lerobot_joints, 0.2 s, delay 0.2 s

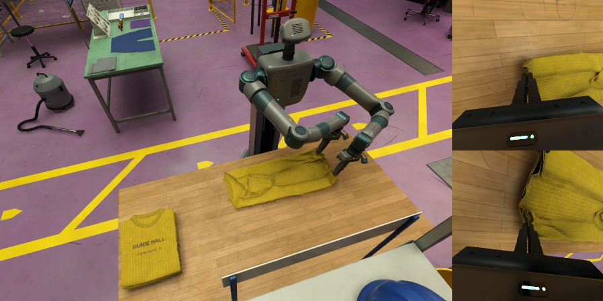R joints 79 -10 -100 97 -98 99 107, 405 124 69, 2 -29 -96, 5 -96 29, 4. L joints 61 38 -70 105 -104 82 64, 583 127 71, 2 -29 -96, 4 -95 29, 4. Torso joints 735. Base. Camera 1206 -677 1248, -64 16 -75, 29 96 -4
{"right_j1.pos": 78.9, "right_j2.pos": -10.4, "right_j3.pos": -100.3, "right_j4.pos": 97.3, "right_j5.pos": -97.7, "right_j6.pos": 99.3, "right_j7.pos": 106.8, "right_grip.pos": 3, "left_j1.pos": 61.5, "left_j2.pos": 38.2, "left_j3.pos": -69.6, "left_j4.pos": 105.1, "left_j5.pos": -103.9, "left_j6.pos": 81.7, "left_j7.pos": 64.1, "left_grip.pos": 3, "t1.pos": 734.9, "forward.pos": 0.0, "left.pos": 0.0, "turn_left.pos": 0.0}

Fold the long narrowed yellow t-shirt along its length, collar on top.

{"right_j1.pos": 86.3, "right_j2.pos": -9.8, "right_j3.pos": -100.9, "right_j4.pos": 100.7, "right_j5.pos": -89.7, "right_j6.pos": 99.3, "right_j7.pos": 108.5, "right_grip.pos": 4, "left_j1.pos": 64.3, "left_j2.pos": 37.0, "left_j3.pos": -67.4, "left_j4.pos": 106.9, "left_j5.pos": -100.3, "left_j6.pos": 83.4, "left_j7.pos": 67.0, "left_grip.pos": 4, "t1.pos": 734.1, "forward.pos": -0.1, "left.pos": -0.1, "turn_left.pos": 0.0}
